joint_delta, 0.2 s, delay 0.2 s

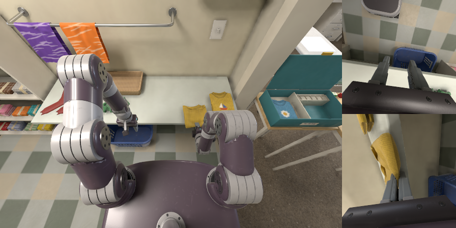R joints -1 60 73 58 0 -77 -89, 471 -181 9, 91 1 -43, -43 1 -91, 8. L joints 7 26 31 112 0 11 -8, 369 226 154, 1 0 -100, 1 100 0, 43. Torso joints 810. Base. Head 0 57. Camera 12 1 872, 54 0 -84, 0 -100 0

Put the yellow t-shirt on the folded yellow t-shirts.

R499469504527501520500497
